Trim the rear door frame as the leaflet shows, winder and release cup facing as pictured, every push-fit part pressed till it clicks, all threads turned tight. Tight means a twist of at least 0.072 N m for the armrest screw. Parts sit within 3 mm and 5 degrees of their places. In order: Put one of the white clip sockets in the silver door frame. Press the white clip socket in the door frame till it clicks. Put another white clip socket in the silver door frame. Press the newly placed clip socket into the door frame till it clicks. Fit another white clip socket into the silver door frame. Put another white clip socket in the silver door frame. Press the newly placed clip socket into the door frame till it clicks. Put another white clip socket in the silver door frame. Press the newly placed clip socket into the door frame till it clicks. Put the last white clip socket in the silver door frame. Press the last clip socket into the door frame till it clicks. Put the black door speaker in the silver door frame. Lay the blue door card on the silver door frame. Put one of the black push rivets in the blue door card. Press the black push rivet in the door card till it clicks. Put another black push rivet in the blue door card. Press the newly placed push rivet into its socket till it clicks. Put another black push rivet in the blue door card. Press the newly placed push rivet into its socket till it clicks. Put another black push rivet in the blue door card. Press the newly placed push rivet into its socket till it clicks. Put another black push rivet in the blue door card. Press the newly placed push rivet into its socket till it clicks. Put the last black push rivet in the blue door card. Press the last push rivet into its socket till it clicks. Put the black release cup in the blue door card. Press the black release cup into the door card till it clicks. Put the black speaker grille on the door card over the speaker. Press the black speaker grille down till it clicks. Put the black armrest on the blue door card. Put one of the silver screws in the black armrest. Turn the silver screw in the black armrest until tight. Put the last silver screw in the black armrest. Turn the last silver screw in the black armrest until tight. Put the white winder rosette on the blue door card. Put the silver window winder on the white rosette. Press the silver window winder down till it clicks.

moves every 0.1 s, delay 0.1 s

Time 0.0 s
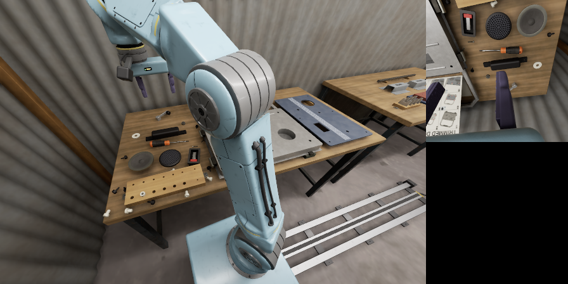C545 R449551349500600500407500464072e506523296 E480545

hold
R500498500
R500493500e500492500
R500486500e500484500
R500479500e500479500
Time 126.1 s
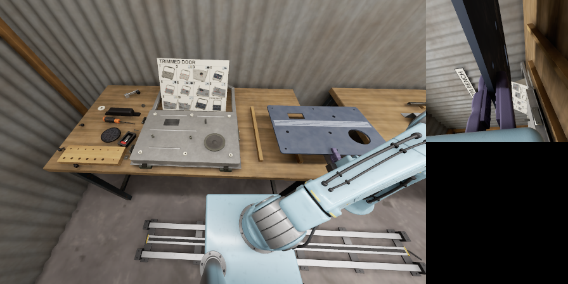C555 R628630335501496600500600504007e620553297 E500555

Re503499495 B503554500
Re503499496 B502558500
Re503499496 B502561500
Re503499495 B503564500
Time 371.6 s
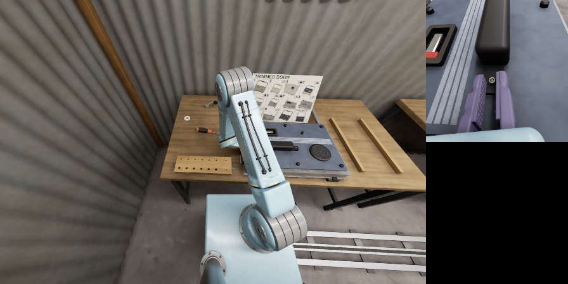C555 R563661357593536506511488401014e514562343 E500555

R500498501
R500492501498499503500
R501486500497497511500
R501484500495495521500
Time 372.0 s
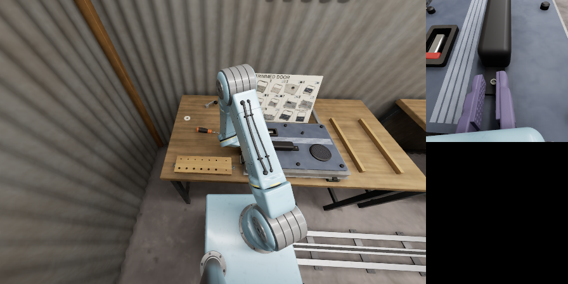C555 R563658357592539507513487402015e515560342 E500555

R501488500493494529500
R500491500492493535500
R500493500493493534500
R501495500495495529500
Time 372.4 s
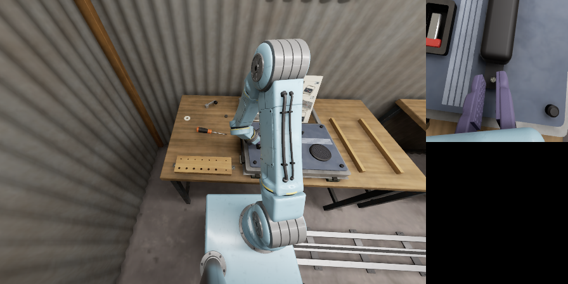C555 R563653357561579508531485406015e540536327 E500555

R500497500496497526500
R500497500497497525500
R501497501497494523500
R501498501496491520500
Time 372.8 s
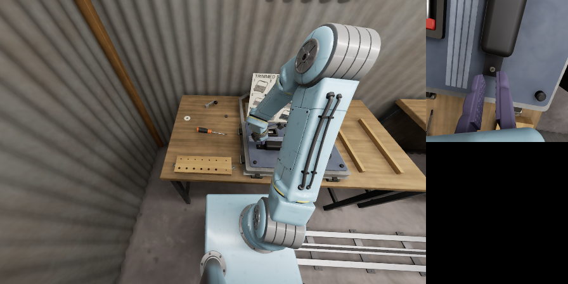C555 R563652357529596505542492409015e558531319 E500555

R500499501496490519500
R501500501496484517500e542505489
R502502501496472514500
R501504502496461509500
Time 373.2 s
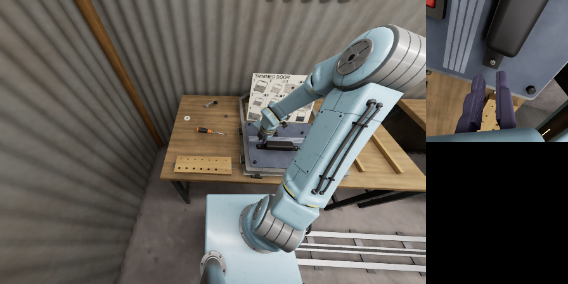C555 R564651357504600502566499425015e576532315 E500555

R502506502497453504500
R501507502499451501500e526514502
R500507503500452501500e523513503
R501506502500459501500e517510503
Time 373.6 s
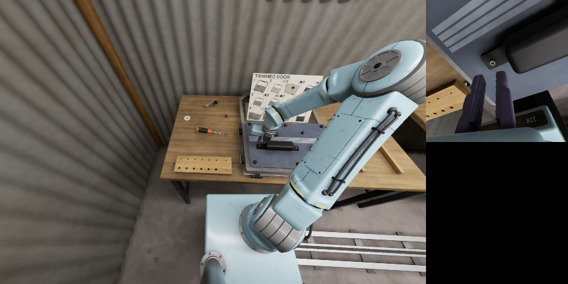C555 R564654358500600500598500478015e586536315 E500555

R500504502500470500500e510507502
R500502501500483500500
R500501500500493500500
hold
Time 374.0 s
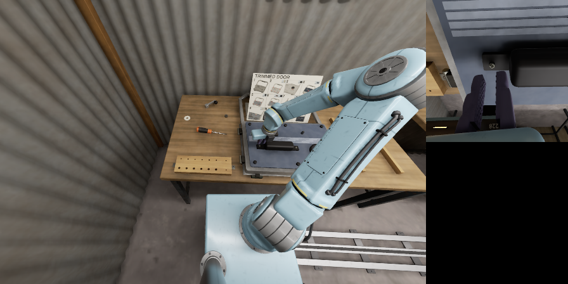C555 R564655359500600500598500518015e591540316 E500555

hold
hold
R500504500
R499508501
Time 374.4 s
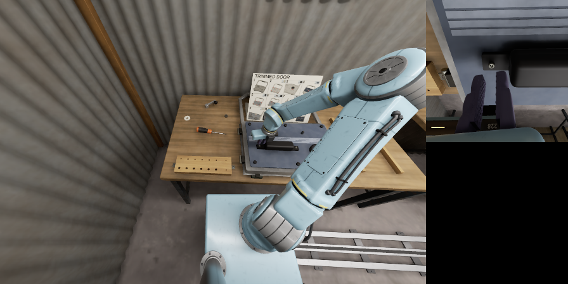C555 R564656359500600500598500518015e591540317 E500555

R499511501
R499511500
R499509500
R500506500
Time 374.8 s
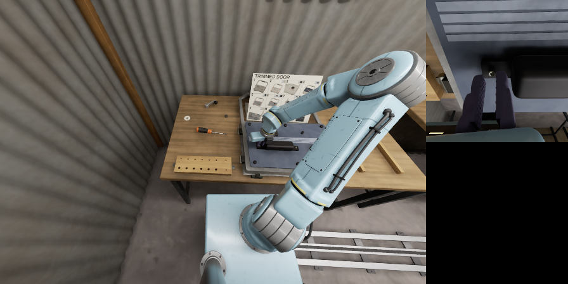C555 R564660359500600500598500518015e590543320 E500555

R500506500
R500507500
R500506500
R500504500
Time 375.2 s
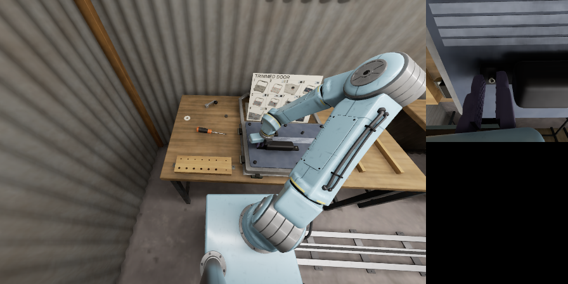C555 R564663359500600500598500518015e590544322 E500555

hold
hold
R499501500500500500492
R498500500500501500492
R498500500500501500492
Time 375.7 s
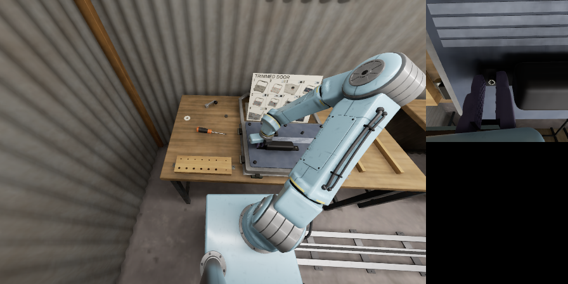C555 R564663359500600500598500518013e590544322 E500555

R499500500500504500491
R500500499500522500500e489495502
R500500499500543500500
R499500498500553500500
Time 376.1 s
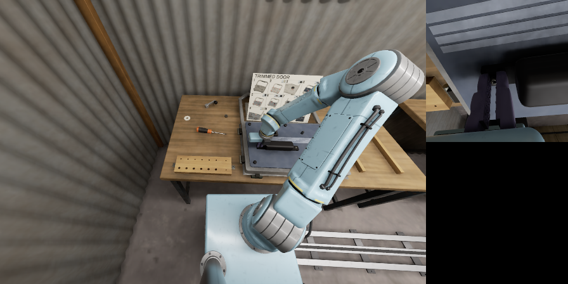C555 R563663358500600500599500484008e586542323 E500555

R499500498500555500500
R498500499500556500500
R498500499500558500500
R497500500500558500500
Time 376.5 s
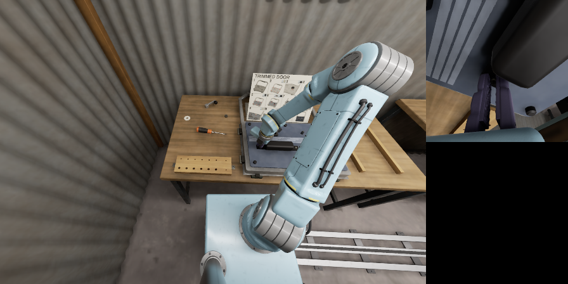C555 R563663358500600500562500421008e579540324 E500555

R497500500500559500500
R497500501500560500500
R497500502500560500500
R497500502500559500500
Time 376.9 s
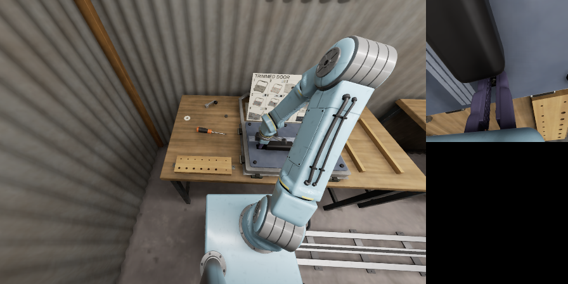C555 R562663357500600500467500406008e568537326 E500555

R497500503500560500500
R498500504500560500500
R498500504500560500500
R499500505500559500500
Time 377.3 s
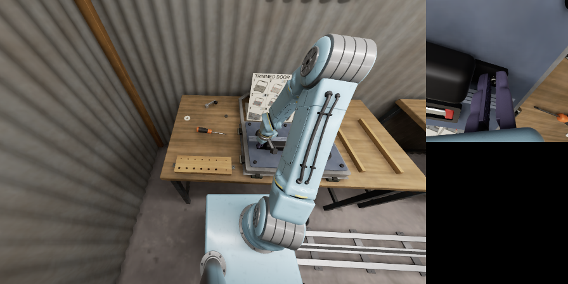C555 R562663358500600500409500458008e562537327 E500555

R500500505500559500500
R501500505500559500500
R502501504500558500500
R502501504500559500500
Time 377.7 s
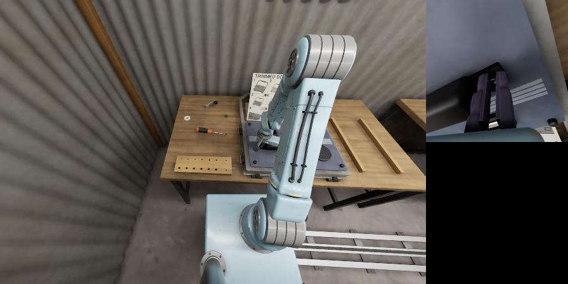C555 R561663359500600500415500553008e552537328 E500555

R503501503500560500500
R503501503500560500500
R504501502500558500500
R504501501500559500500
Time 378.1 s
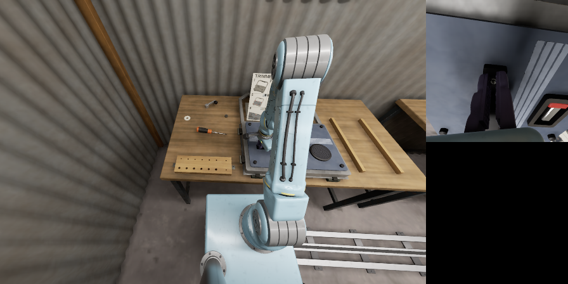C555 R562663359500600500488500599008e543538330 E500555

R504501500500560499500
R504501500500560499500
R504501499500559500500
R503501498500559500500
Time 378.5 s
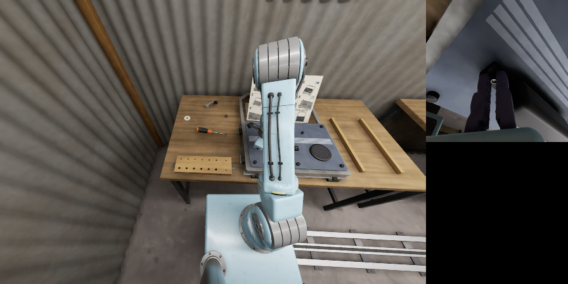C555 R563663359500600500572500570008e532542332 E500555

R503501498500558499500
R502501497500558499500
R501501497500560500500
R501501497500559500500
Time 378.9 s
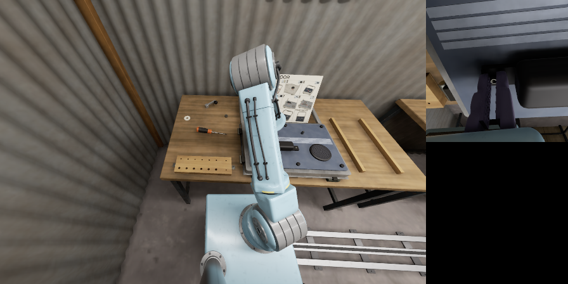C555 R563663359500600500599500488008e520547334 E500555

R500501497500558499500
R500501498500541499500
R500501499500517500500
hold
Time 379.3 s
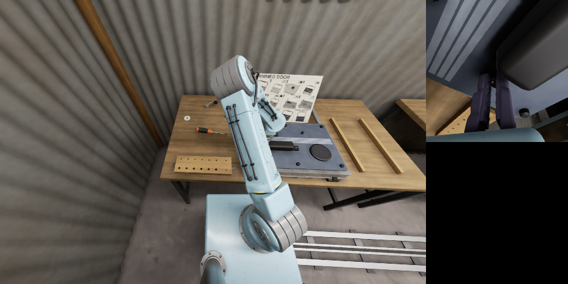C555 R563663358500600501575500434008e512553335 E500555

hold
R501501499499499500510
R502500498499495500505
R501498500500475500500
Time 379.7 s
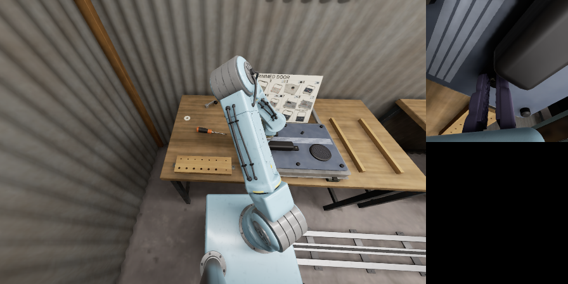C555 R563663358500600500577500436014e512553335 E500555

R500496502500453500500
R500495503500443500500
R500496504500440500500
R499498504500441501500
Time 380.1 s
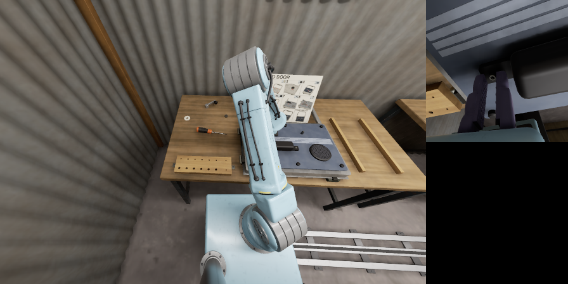C555 R563661359500600500599500511013e522545332 E500555

R499499503500442501500
R499500502500441500500
R498500502500441500500
R497500502499441500500
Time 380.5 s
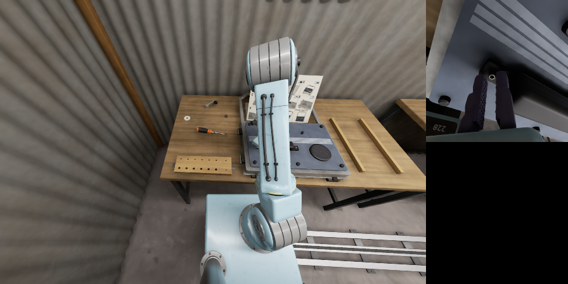C555 R563661360500600501563499577013e531541331 E500555

R497500501499441500500
R496500500500441500500
R497500500500443500500
R497500499500442500500
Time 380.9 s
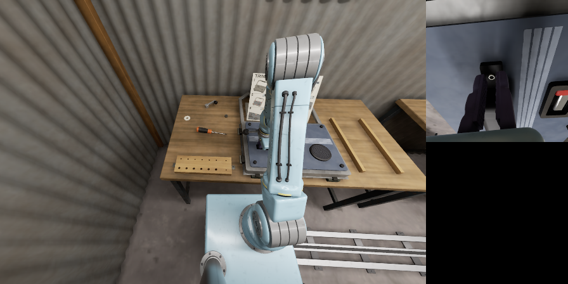C555 R561661360500600500479500598013e541538329 E500555

R497500499500441500500
R498500498500442500500
R498500497500442500500
R499500497500441500500
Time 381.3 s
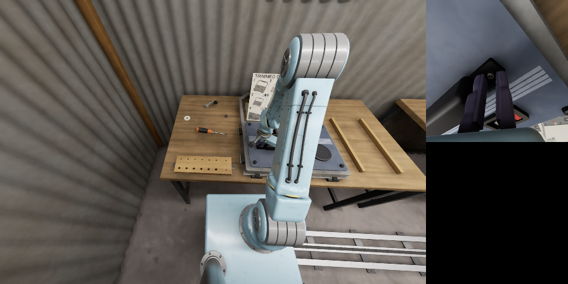C555 R560661359500600500406500534013e552536327 E500555

R500499497500441500500
R500500497500441500500
R501500497500442500500
R502500498500443500500
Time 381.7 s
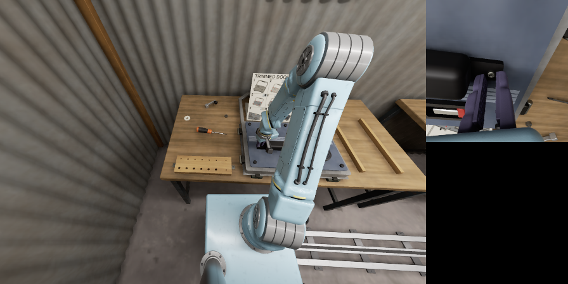C555 R561661358500600500415500447013e560536325 E500555

R502500498500442500500
R502500498500442500500
R503500499500441500500
R503500499500441500500
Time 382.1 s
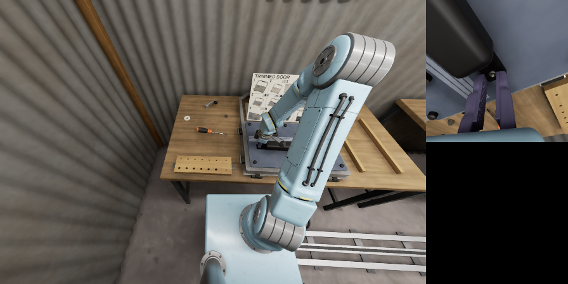C555 R562661357500600500487500401013e569536324 E500555

R503500500500441500500
R503500501500441500500
R503500502500442501500
R502501502500443501500
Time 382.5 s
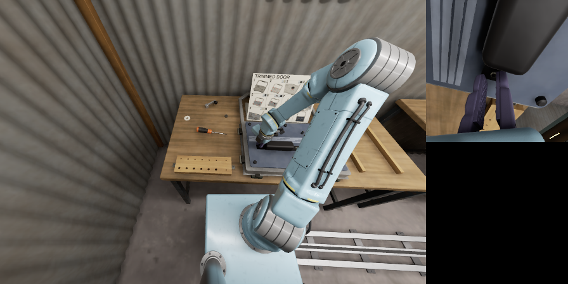C555 R563661358500600500570500429013e580539322 E500555

R502503502501444500500
R502504503501444500500
R502505503500446500500e525515500
R502506502500464500500e522514501
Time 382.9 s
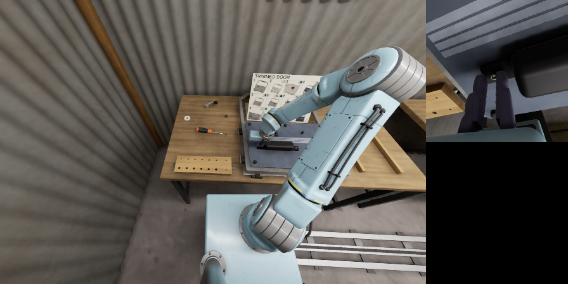C555 R563661359500600501600500495013e586542322 E500555

hold
R502506501499498500500
hold
hold
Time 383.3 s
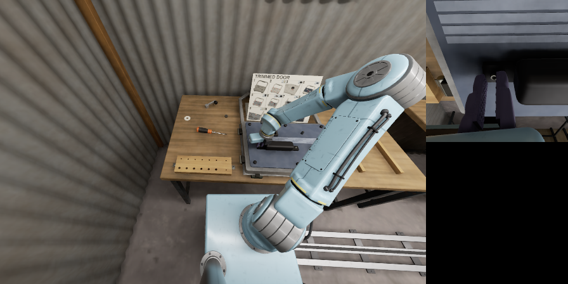C555 R563662359500600500598500519013e592545321 E500555

R501506501500501500487
R500506501
hold
R500501500500505500500
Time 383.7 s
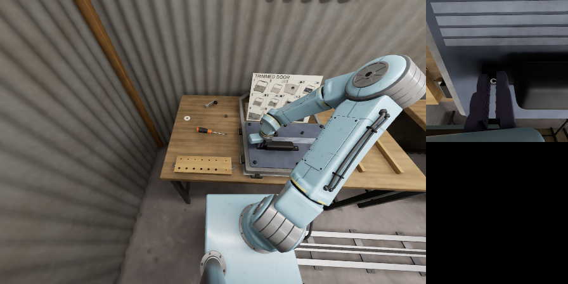C555 R563663359500600500598500519009e592545322 E500555

R500501499500524500500e482492503
R500501499500544499500
R499501498500554499500
R499501498500557500500
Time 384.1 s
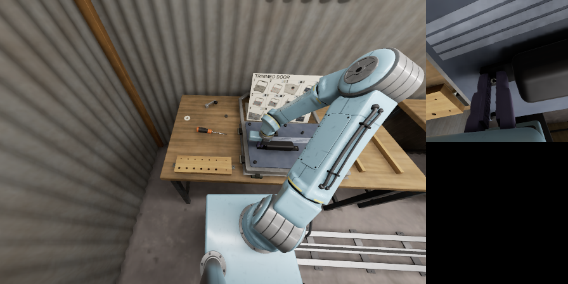C555 R563663358500600500594500465008e584542323 E500555

R498501499500558500500
R498501499500561500500
R497501500500559500500
R497501500500561500500
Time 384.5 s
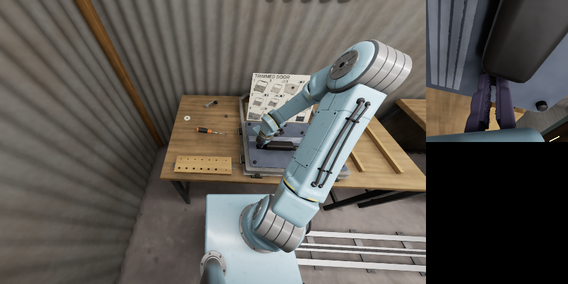C555 R563663358500600500533500406008e575539324 E500555

R497501501500560500500
R497501502500559500500
R497501503500560500500
R497501503500560500500
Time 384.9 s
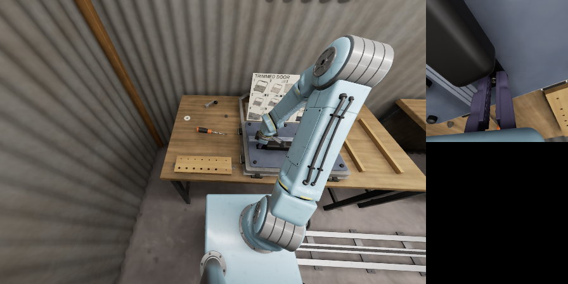C555 R562663357500600500446500416008e566537326 E500555

R498501504500559500500
R498501504500559500500
R499501505500561500500
R500501505500560500500
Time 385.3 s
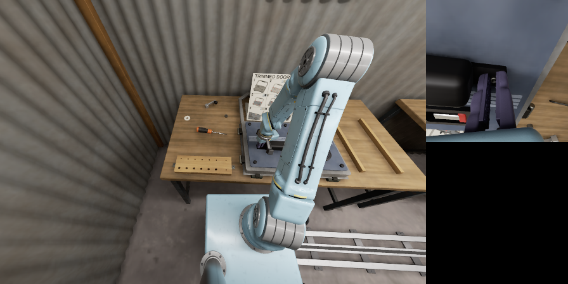C555 R561663358500600500401500489008e558537327 E500555

R501501505500560499500
R501501505500561499500
R502501504501561499500
R503501504501560500500
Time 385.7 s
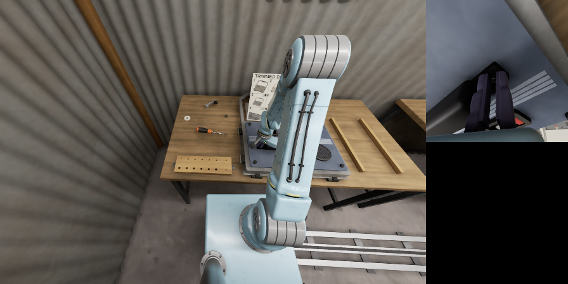C555 R561663359500600499422500562008e552537328 E500555

R503501503501560500500
R504501502500561500500
R504501501500561499500
R504501501500561499500
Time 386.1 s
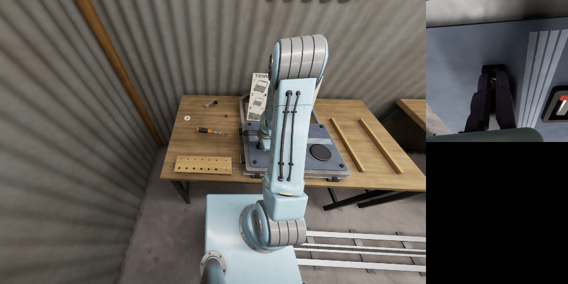C555 R562663359499600500500500600008e544538330 E500555

R504501500500560499500
R504501499501561499500
R503501498501560499500
R503501498500561499500
